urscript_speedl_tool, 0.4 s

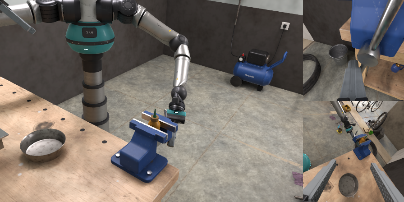R -386 248 853, 77 64 -7, 24 -38 -90, 80. L 115 658 802, -15 53 -83, -99 -1 17, 0. Camera 647, 3 50 86, 100 -6 0

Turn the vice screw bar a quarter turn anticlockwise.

speedl(in_tool([0.000, 0.000, 0.000, 0.00, 0.00, 0.00]), a=5) # right
rq_move(0) # right
speedl(in_tool([0.039, -0.077, -0.092, -0.06, -0.05, 0.05]), a=5) # left
rq_move(255) # left
